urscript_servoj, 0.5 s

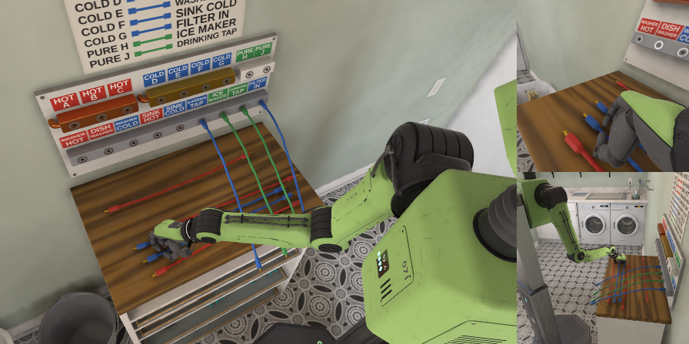R joints 5 7 75 -40 40, 528 -218 869, 16 26 -95, 85 -52 0, 5, tips 18 32 105, 18 60 107, 6 44 74, -10 40 65. Torso joints 920. Base. Camera 362 231 1904, -6 -60 -80, -99 -7 13
servoj([0.0807, 0.1290, 1.3072, -0.6901, 0.6932])
rq_move(243)
set_thumb([0.018, 0.032, 0.105])
set_index([0.018, 0.060, 0.107])
set_middle([0.006, 0.044, 0.074])
set_ring([-0.010, 0.040, 0.065])
set_torso([0.920])
set_base([0.000, 0.000, 0.0000])

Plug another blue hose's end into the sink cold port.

servoj([0.0997, 0.1243, 1.2251, -0.6273, 0.6886])
rq_move(231)
set_thumb([0.018, 0.030, 0.107])
set_index([0.018, 0.064, 0.108])
set_ring([-0.010, 0.040, 0.066])
